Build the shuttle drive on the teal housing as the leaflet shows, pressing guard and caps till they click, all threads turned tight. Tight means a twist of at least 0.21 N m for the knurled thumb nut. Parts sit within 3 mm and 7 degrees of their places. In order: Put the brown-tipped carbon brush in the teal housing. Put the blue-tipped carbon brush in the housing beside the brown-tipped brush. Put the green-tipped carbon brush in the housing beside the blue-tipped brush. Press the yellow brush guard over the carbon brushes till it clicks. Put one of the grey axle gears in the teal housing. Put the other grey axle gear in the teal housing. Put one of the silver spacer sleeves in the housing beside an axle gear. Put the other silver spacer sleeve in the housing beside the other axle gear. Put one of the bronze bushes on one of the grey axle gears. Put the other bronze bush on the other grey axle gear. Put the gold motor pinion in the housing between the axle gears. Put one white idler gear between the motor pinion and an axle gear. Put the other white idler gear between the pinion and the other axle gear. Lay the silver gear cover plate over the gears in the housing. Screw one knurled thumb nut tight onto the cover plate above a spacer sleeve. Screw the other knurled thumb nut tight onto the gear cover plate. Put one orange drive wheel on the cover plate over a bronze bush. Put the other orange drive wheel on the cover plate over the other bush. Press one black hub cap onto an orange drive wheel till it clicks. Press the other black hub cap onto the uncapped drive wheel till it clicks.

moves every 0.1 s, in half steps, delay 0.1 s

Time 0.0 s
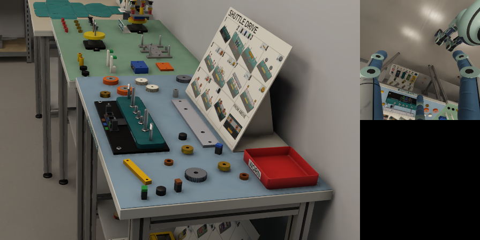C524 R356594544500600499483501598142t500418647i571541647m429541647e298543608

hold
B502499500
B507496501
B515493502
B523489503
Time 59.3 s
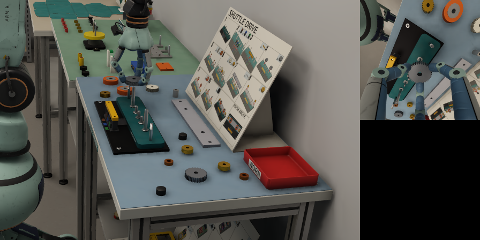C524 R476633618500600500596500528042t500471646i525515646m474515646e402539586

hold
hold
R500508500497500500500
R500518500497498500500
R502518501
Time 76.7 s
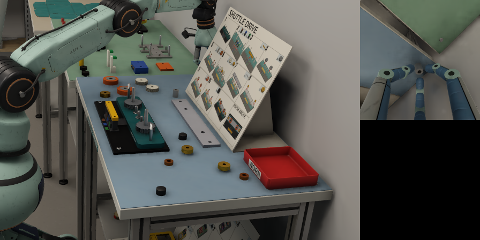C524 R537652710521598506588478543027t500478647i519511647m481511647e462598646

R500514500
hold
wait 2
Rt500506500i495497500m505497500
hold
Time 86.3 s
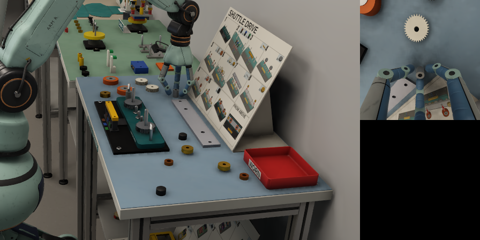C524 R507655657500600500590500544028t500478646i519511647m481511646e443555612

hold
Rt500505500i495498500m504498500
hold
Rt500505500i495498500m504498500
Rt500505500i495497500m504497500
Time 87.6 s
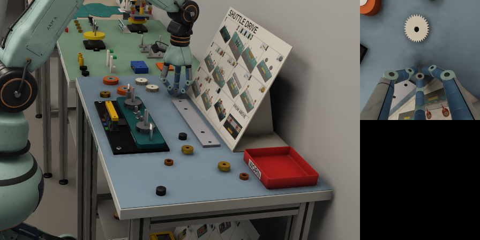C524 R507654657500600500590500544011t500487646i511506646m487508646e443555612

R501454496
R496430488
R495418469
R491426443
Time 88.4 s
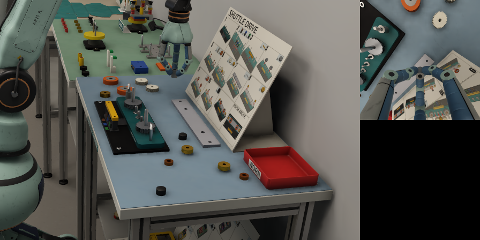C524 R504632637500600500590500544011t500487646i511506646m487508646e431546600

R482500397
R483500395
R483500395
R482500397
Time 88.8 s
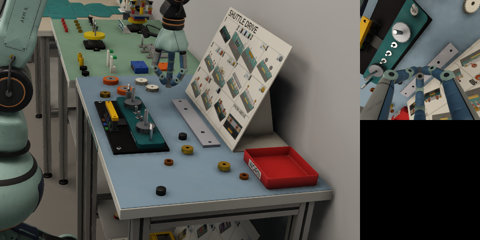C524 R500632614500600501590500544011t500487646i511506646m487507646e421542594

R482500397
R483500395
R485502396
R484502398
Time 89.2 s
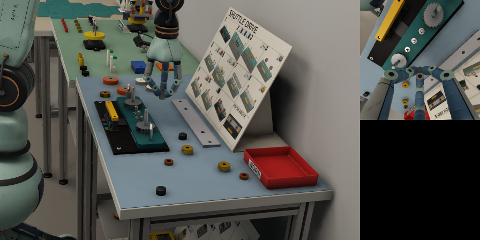C524 R496632588500600501590500544011t500487646i511506646m486507646e414541592

R484500398
R484500401500500500500
R486506419
R491516450
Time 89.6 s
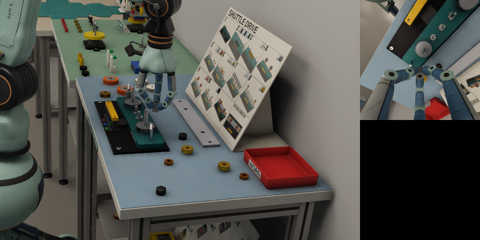C524 R492632568500600501590499544011t500487646i511506646m486507646e415541592

R497518476
hold
hold
hold
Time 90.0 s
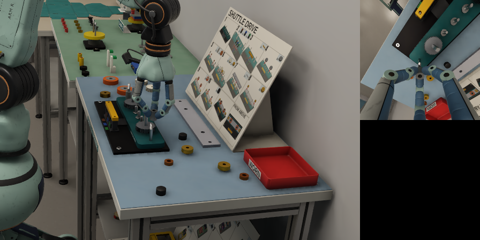C524 R492635565500600501590500544011t500487646i511507646m486507646e416541592

hold
hold
R497504500498500499500
R493510503497500498500
R496512502
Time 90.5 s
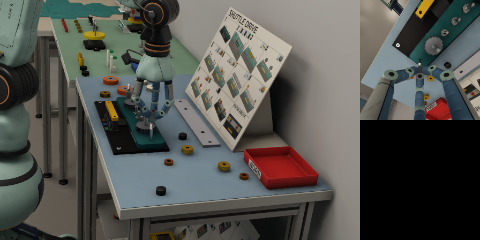C524 R491635565500600500590500544011t500487646i511507646m486507646e416541592

R499512502
R500512500i484493491m517491491
R500512500
hold
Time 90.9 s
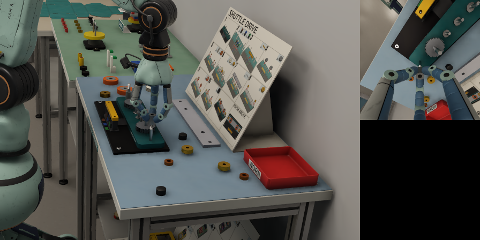C524 R491638565501600499590500544011t500487646i511507646m486507646e416541592

R500502500
hold
hold
R500520500
R500540500
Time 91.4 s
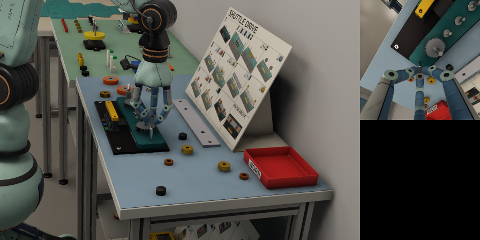C524 R491639565501600499590500544011t500487646i511507646m486507646e416541592

R500548500
R498544499
R498528499
R500512500
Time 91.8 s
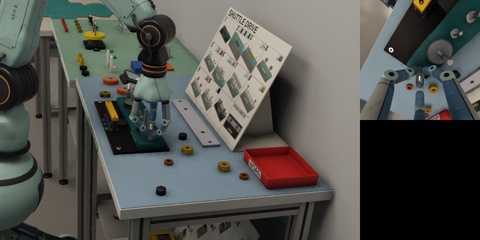C524 R491649565501600499590500544011t500487646i511507646m486507646e420542591

R500504500t499510495m517491489
hold
hold
Rt500505498i492496496m509495496
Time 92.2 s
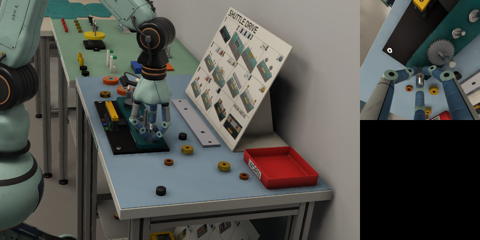C524 R491650565501600499590500544011t500487646i511507646m487507646e421542590

Rt500501500i499500500m500500501
Rt500498500i502501500m498501500
Rt500496500i503502500m497502500
Rt500493499i507504499m495503499
Rt500493500i507504500m495503500
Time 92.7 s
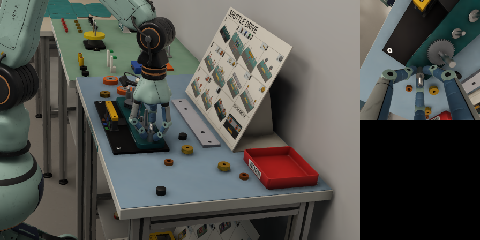C524 R491650565501600499590500544017t500484646i513508647m484509646e421542590

Ri505503500m498502500
Rt500498501
R500494500
R500484500
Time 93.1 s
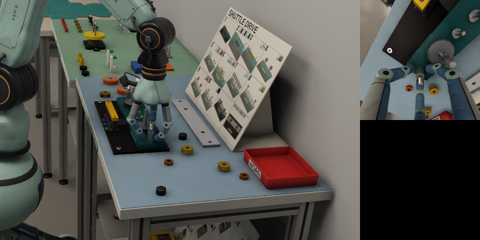C524 R491650565501600499590500544028t500478646i519511646m481511646e421542590

R500470500i500499500
R502456501
R502448501
R500450500
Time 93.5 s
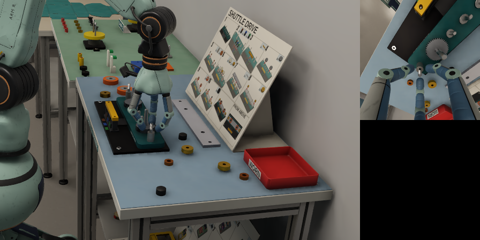C524 R491640565501600499590500544028t500478647i519511646m481511646e416541592

R500466500
R500486500
hold
hold
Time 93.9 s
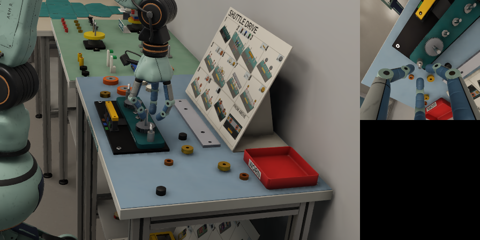C524 R491636565501600499590500544028t500478647i519511646m481511646e415541592

R500500500t500497501i502502501m497501501
Rt500483505i515509505m485508505
Rt500464505i533520505m466519505
Rt500453501i545526500m456526500
Rt500459496i538522495m462522495
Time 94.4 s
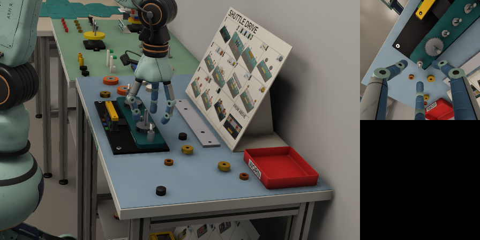C524 R491636565501600499590500544094t500445652i548528652m452527652e415541592

Rt500474494
Rt500486496
Rt500494498
Ri502501500
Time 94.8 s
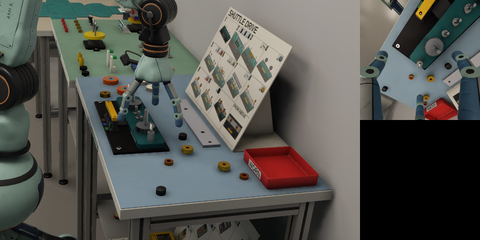C524 R491636565501600499590500544142t500417646i570541647m430540647e415541592

R500498500t500505501i496497500m504498500
R500486500t500514500i489494500m511494500
R502470497m511494500
R515466479t500510500i491495500m510494500
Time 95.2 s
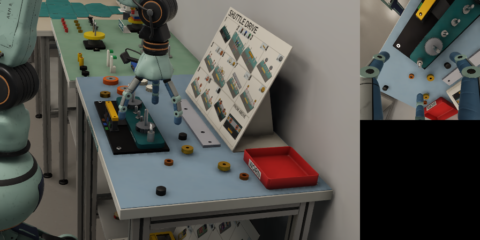C524 R491633565501600499590500544130t500426647i563536647m437536647e414541592

R531472456t500506500i490494500m510494500
R544490438502500501500t500505500i490494500m510494500
R547514430t500505500i490494500m510494500
R539544442t500507500i490494500m510494500
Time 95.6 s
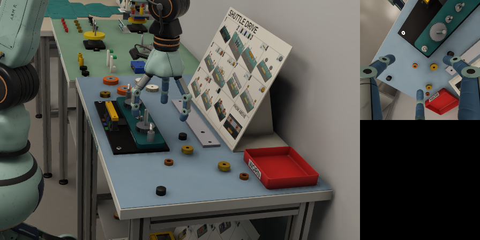C524 R499630553500600500590500544103t500436647i550529647m451529647e424543588

R527570458t500508500i490494500m510494500
R514582476t500509500i490494499m510494498
R508582489t500509499i490494494m510494493
R502562497500500500500t500509500i490494491m510494490
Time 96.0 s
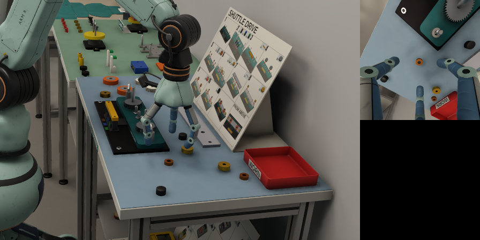C524 R504647546500600500590500544077t500446647i538522645m463521644e435547582

R500540500t500508499i489493487m511494488
R497522500t500512495i490494491m510494492
Rt500512491i490495495m509495496
R500500500t500512489i497499499m502499499
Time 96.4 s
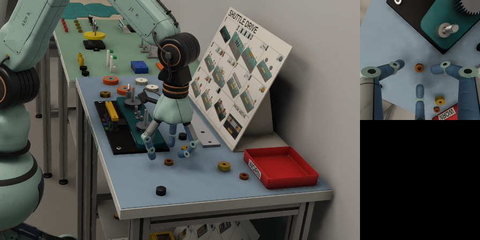C524 R503652546500600500590500544052t500458644i526515633m474515633e437548581

Rt500512490i496498499m504498499
Rt500509494
Rt500507498
Ri500499500m500499500
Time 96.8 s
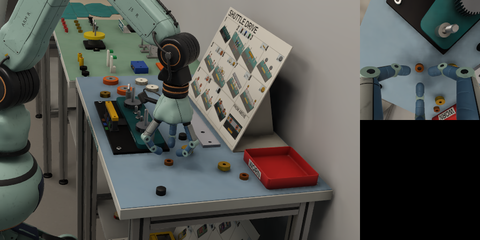C524 R504652546500600500590500544035t500473633i522513632m479512632e437548582

Rt500495503i496498499m503498499
Rt500494501i499499500m501500500
Rt500503499
hold
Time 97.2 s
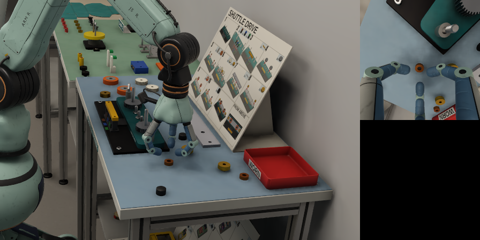C524 R504652546500600500590500544035t500469634i520511632m480512632e437548582

hold
Rm499500500
hold
R500502500
R498516499
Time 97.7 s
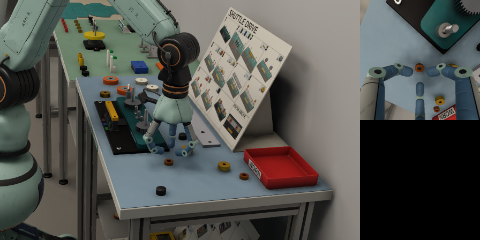C524 R504652546500600500590500544031t500476633i520511632m479512632e437548582

R498532499
R498536499
R500532500
R500518500
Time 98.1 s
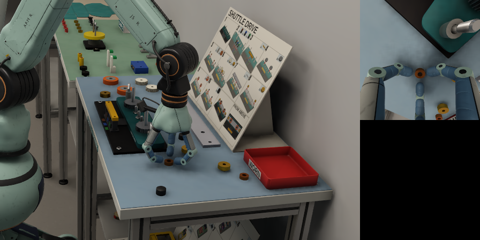C524 R503659546500600500590500544031t500476633i520511632m479512632e440549580

hold
hold
Rt500505500i496498500m504498500
hold
Ri496498500m504498500
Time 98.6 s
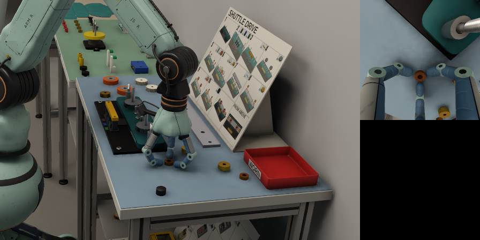C524 R503660546500600500590500544028t500478633i519511632m481511632e440549580

Rt500504500i496498500m504498500
Ri496498500m504498500
Rt500503500i496498500m504498500
Rt500499500i500500501m502499500
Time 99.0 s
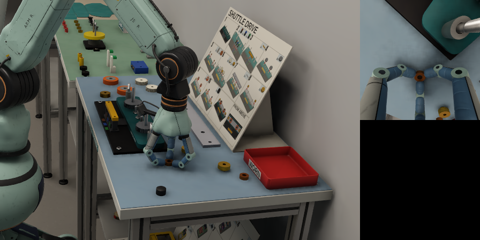C524 R503660546500600500590500544018t500483633i515509633m485509633e440549580

Rt500502498i496498497m503498497
Rt500505496i492495494m507496494
Rm507496495
hold
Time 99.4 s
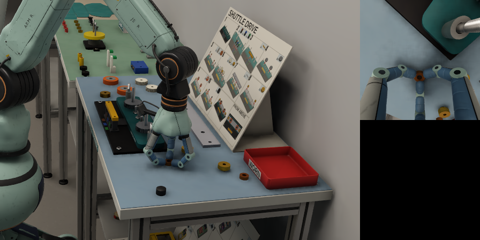C524 R503660546500600500590500544016t500483632i514508632m486508631e440549580

Ri494497497
R500496500
R500484500
R499468502
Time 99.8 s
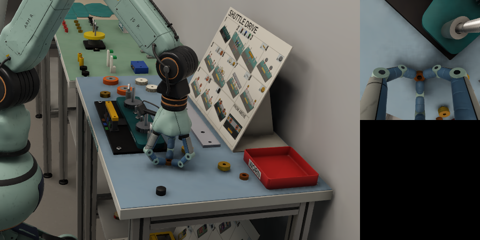C524 R503659546500600500590500544016t500483632i514508632m486508632e439549580

R498446506
R495426514
R490418532
R482424551t500505497i493496495m507496496
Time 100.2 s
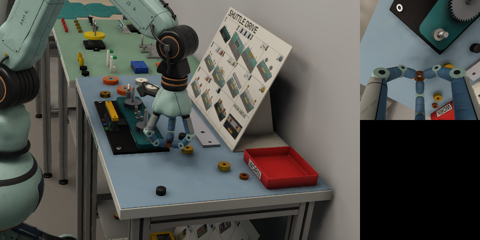C524 R502644550500600500590500544016t500483632i514508632m486508632e431545585

R475442570t500506497i492495494m508495495
R470462584t500507496i491495493m509494494
R467482592i491495494
R465494595
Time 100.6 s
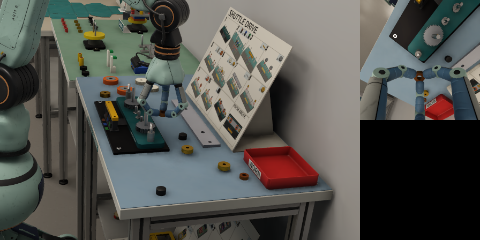C524 R496635564500600499590500544016t500483632i513507631m486508632e421542590

R464500597
R464500597
R464500597502500501500
R464502597
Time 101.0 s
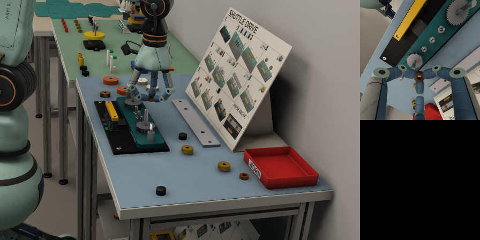C524 R489635585500600499590500544016t500483632i513507631m486508632e410540593

R464502597502500501500
R464502597
R464500592
R467502585
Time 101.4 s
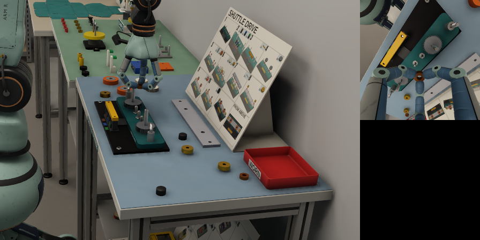C524 R480635606500600499590500544016t500483632i513507631m486508632e403539590

R479510561
R489518534
R495514514502500501500t500505497i493496496m508495495
Rt500504498i495497497m506496496
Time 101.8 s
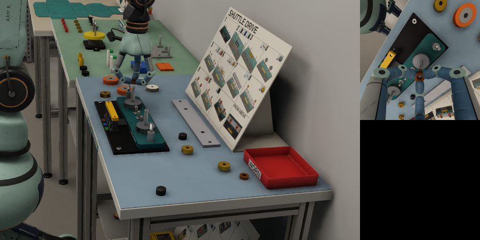C524 R476637617500600499590500544016t500483632i513507631m486508632e403539587

R500502500
hold
hold
hold
R500504503
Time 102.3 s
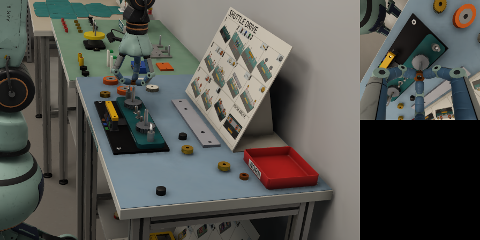C524 R476637617500600500590500544016t500483632i513507631m486508632e404539587

R501508506502500501500
R500510503
R500512500
R500512500
